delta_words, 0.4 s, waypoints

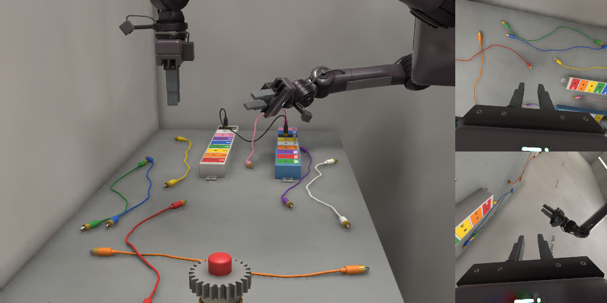R 61 259 1359, -70 -5 -71, 47 -78 -41, 27. L -114 197 1078, 0 100 0, 3 0 100, 27. Base. Camera 437, 0 28 96, 100 1 0

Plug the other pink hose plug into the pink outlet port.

R left 9 down 41 near 31 tipaway 30 ccw 23 tipleft 14 L right 0 B500500500
